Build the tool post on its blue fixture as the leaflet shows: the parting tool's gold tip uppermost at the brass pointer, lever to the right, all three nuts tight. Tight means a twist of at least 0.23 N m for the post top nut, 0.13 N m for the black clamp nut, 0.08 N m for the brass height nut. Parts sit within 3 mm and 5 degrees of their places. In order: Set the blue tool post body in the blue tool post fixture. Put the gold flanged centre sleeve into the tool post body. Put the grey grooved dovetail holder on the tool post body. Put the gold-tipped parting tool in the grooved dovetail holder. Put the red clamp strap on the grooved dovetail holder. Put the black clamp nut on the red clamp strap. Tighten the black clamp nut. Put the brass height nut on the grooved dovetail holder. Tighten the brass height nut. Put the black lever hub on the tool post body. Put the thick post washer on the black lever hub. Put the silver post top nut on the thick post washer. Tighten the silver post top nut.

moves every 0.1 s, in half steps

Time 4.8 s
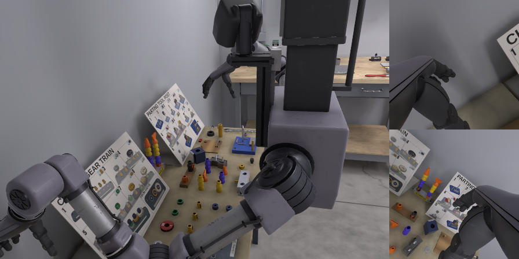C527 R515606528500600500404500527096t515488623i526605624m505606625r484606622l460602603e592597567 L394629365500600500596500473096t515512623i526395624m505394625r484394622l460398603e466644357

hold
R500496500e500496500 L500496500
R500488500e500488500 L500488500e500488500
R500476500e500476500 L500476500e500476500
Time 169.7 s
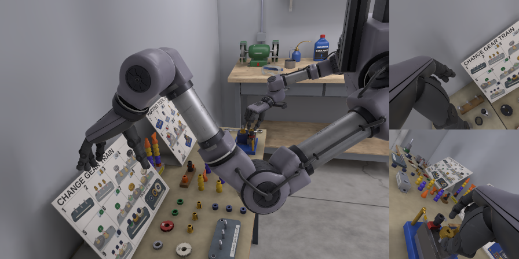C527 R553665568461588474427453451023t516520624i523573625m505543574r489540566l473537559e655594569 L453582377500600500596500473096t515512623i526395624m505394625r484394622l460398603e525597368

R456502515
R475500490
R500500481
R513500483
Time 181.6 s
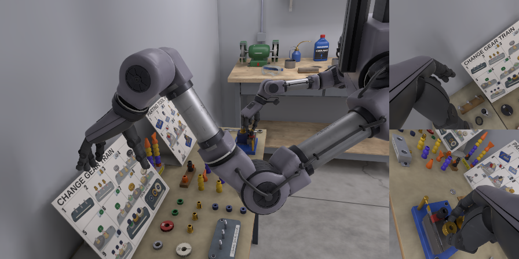C527 R554668567500600500406500465006t510532624i522562625m505544569r489540561l473537556e655607562 L453582376500600500596500473096t515512623i526395624m505394625r484394622l460398603e525597368

R499498503500534500500
R499498503500536500500t511531487m500500497r500501497l500501498
R499498503500534500500
R499498503503534501500t512531487i497470486m500500497l500501498
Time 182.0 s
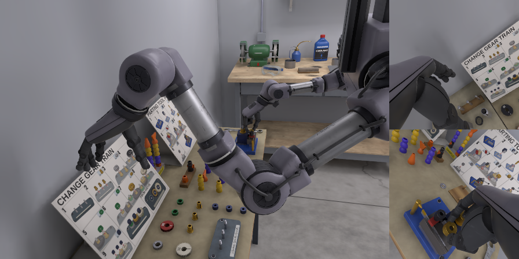C527 R554668567500600500401500486006t509532624i522562625m505544566r488541558l473538554e658609559 L453582376500600500596500473096t515512623i526395624m505394625r484394622l460398603e525597368

R499498503503536501500i498470485m500501498r500501499l500501498
R499498503500534500500
R499498503500524500500
Rt513532486m500501499r500501499l500501499
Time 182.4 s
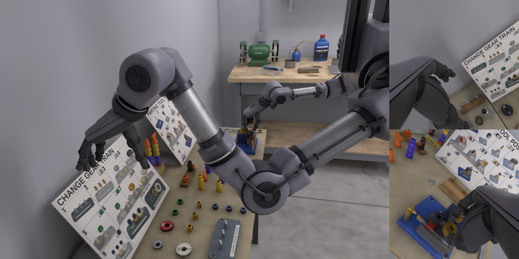C527 R554668567500600500401500511007t510532624i522562625m505544563r488542556l472539551e659614554 L453582376500600500596500473096t515512623i526395624m505394625r484394622l460398603e525597368

hold
hold
R499498503500512500500
R499498503500522500500
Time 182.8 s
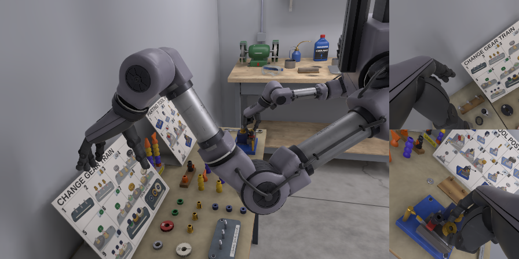C527 R554668567500600500401500512007t510531624i522562625m505545563r488543555l472540551e659616552 L453582376500600500596500473096t515512623i526395624m505394625r484394622l460398603e525597368

R499498503500518500500
R498500501500496500500t515532486
hold
hold
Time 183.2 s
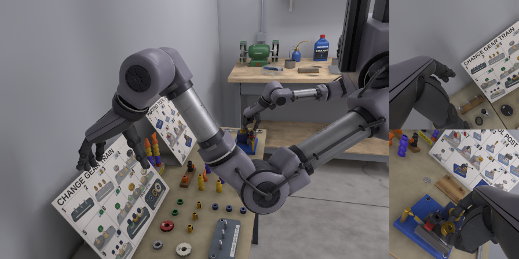C527 R554668568500600500401500516008t514531624i522562625m505545563r488543555l472540551e659616552 L453582377500600500596500473096t515512623i526395624m505394625r484394622l460398603e525597368

R500500496
hold
R499500498500500500500
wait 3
R499500498
hold
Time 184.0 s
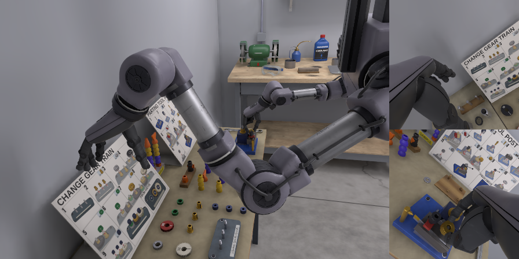C527 R554668568500600500401500516008t515531624i522562625m505545563r488543555l472540551e659616552 L453582376500600500596500473096t515512623i526395624m505394625r484394622l460398603e525597368

hold
R499500498
Rt509530488i498473487
R500500496t504514496i499487496
R499500494500502500500t500499500i500500501
Ri500501500
R500500496498500501500
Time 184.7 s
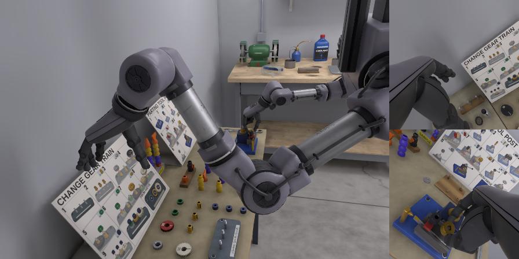C527 R554668568500600501401500517011t513529625i522563626m505545563r488543555l472540551e659616552 L453582376500600500596500473096t515512623i526395624m505394625r484394622l460398603e525597368

Rt501500500i500501499
R501500497499502498500t502499500i500502500
Rt502495500i501505500m500499502r500499502l500499501
R500500500500498500500t502494499i501506500m500499505r500499505l500499504
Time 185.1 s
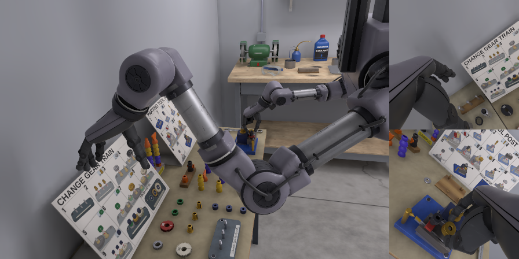C527 R554668567500600500402500517015t515526625i522566625m505545563r488542556l472540551e659617552 L453582376500600500596500473096t515512623i526395624m505394625r484394622l460398603e525597368

R501496502t501496499i501504500m500500506r500498507l501498505
R501488502t500499500i500503500m500500506r500498506l501498505
R500476500t499501500m500500506r500499505l500499505
R500468500m500499505
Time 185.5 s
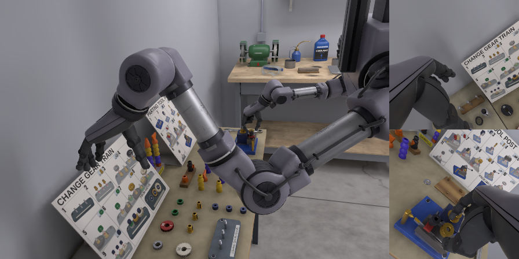C527 R554666567500600500401500516020t515522624i523570625m505544570r489540563l473537556e660613554 L453582376500600500596500473096t515512623i526395624m505394625r484394622l460398603e525597368

R500462500t500501500i500499500r500500502
R500462500l500500501
R500472500r500500501
Ri500499500
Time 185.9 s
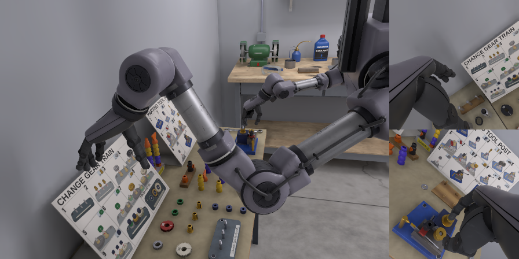C527 R554658567500600500401500516018t515523624i523570625m505544574r489540566l473538559e660603562 L453582376500600500596500473096t515512623i526395624m505394625r484394622l460398603e525597368

hold
hold
R498502497500490504500t500498500i500502500
R498506492501478509500t500496500i500504500
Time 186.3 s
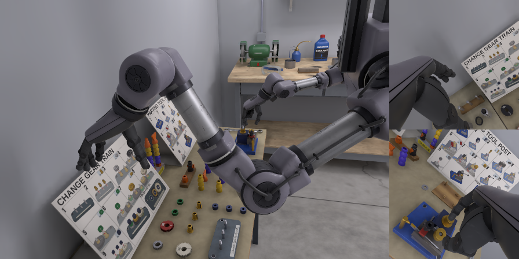C527 R554658567499600500401499514018t515523624i522569625m505544574r489540566l473538559e661602562 L453582376500600500596500473096t515512623i526395624m505394625r484394622l460398603e525597368

R500512488501466513500
R500518481499456517500
R501524478498450520500i500501500
R498528482495454519500
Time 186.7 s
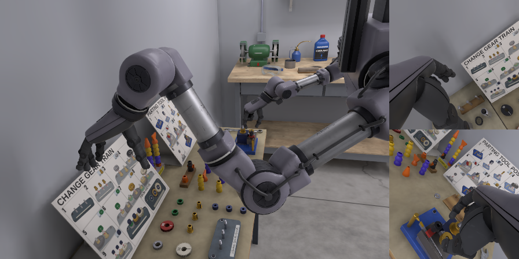C527 R554662563488599498402487484024t515520624i523573625m505544574r489540566l473538559e662596566 L453582376500600500596500473096t515512623i526395624m505394625r484394622l460398603e525597368

R500530488495464515500
R498528492497476511500
R493518497499486505500
R491510501
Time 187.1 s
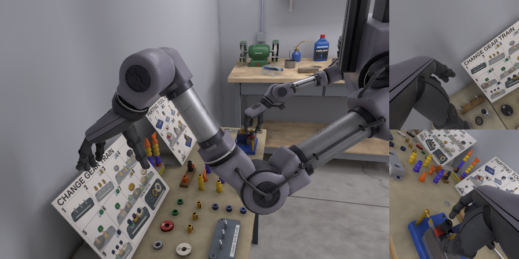C527 R553667561480598493408479466024t515520624i523573625m505544574r489540566l473538559e660600564 L453582376500600500596500473096t515512623i526395624m505394625r484394622l460398603e525597368

R491502505
R493500504
hold
Rt498501500
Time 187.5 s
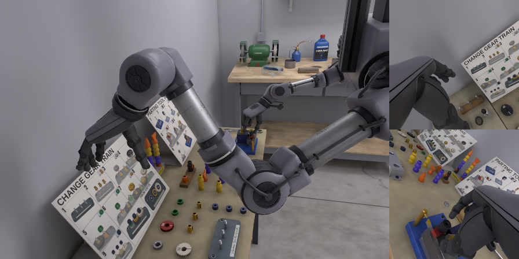C527 R552668562480598493408479466025t517518624i523573625m505544574r489540566l473538559e659602563 L453582376500600500596500473096t515512623i526395624m505394625r484394622l460398603e525597368

R504496500
R511494495
R510494496t498502500
R505498497
